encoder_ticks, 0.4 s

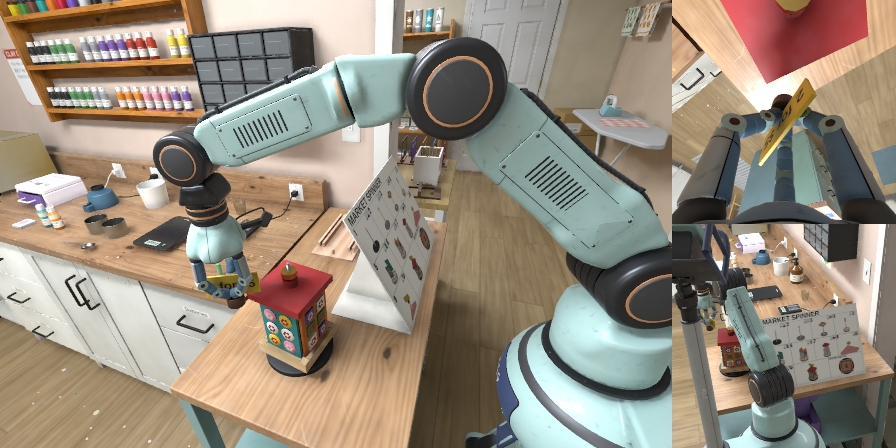R joints -14 38 66 -2 72 -101, 593 144 228, 0 -2 -100, -44 90 -1, 1, tips 0 -10 145, 6 5 143, -6 5 144. Torso joints 315. Base. Camera 243 481 603, 33 -81 -49, -93 -35 -5
1886,2479,2801,2024,2863,895,1,0,-10,145,6,5,143,-6,5,144,315,0,0,2048

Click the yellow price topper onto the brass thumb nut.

1920,2385,2900,2018,2864,1066,0,0,2,138,-6,-3,135,7,-4,135,315,0,0,2048
